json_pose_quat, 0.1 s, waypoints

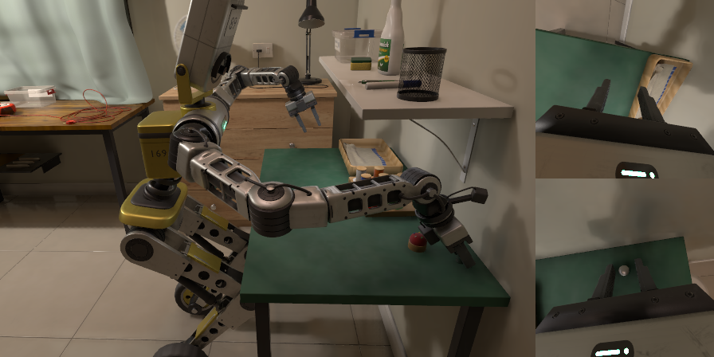R 653 -402 738, 58 1 -82, 2 -100 0, 36. L 408 294 830, 42 -3 -91, 90 -6 42, 49. Base. Camera 246 -1012 1212, -1 91 -42, 100 0 -3
{"right": {"position": [0.653, -0.402, 0.738], "rotation": [0.004, -0.953, -0.007, -0.303], "gripper": 0.036}, "left": {"position": [0.408, 0.294, 0.830], "rotation": [0.157, 0.713, 0.667, 0.148], "gripper": 0.049}, "base": [0.000, 0.000, 0.000]}

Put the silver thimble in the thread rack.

{"right": {"position": [0.653, -0.403, 0.739], "gripper": 0.032}, "left": {"position": [0.409, 0.294, 0.830], "rotation": [0.159, 0.712, 0.667, 0.151]}}
